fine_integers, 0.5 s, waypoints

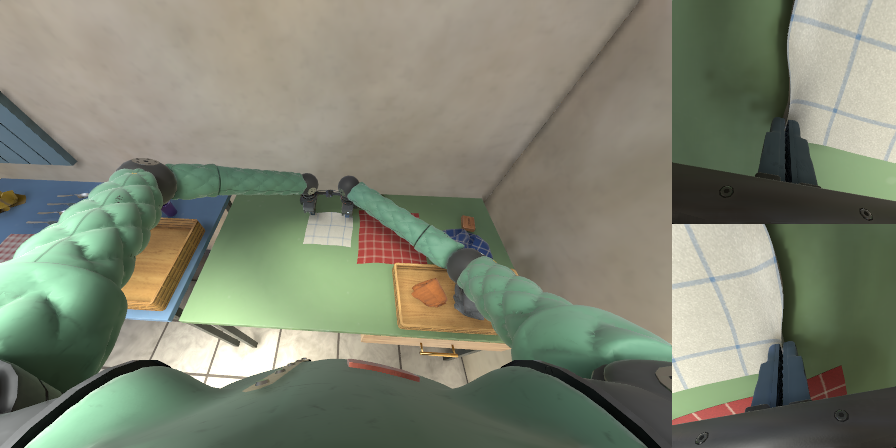R 834 -54 839, 13 -1 -99, 99 -11 13, 2. L 848 112 841, 14 -1 -99, -98 11 -14, 2. Base. Head 0 52. Camera 143 1 1667, 61 0 -79, 0 -100 0
83355,-5417,83927,22627,20303,1338,190,84834,11231,84051,-20300,22685,-1581,200,0,0,0,0,9073

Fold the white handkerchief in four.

82646,-5318,83438,21302,19108,3411,0,84077,11403,83568,-19226,21473,-3762,0,-2,-11,-1,0,9073
